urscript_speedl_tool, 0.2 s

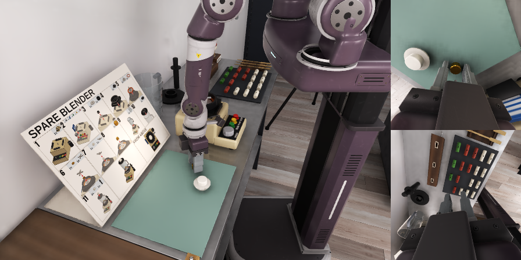R 159 319 1288, 0 100 0, 99 0 11, 22. L -4 611 664, 1 100 -1, -34 1 94, 34. Base. Camera 632, 0 58 81, 100 1 0

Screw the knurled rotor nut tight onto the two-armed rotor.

speedl(in_tool([0.000, 0.000, 0.000, 0.00, 0.00, 0.00]), a=5) # right
rq_move(194) # right
speedl(in_tool([-0.003, 0.002, 0.000, -0.03, -0.02, 0.00]), a=5) # left
rq_move(255) # left
set_base([0.000, 0.000, 0.00])
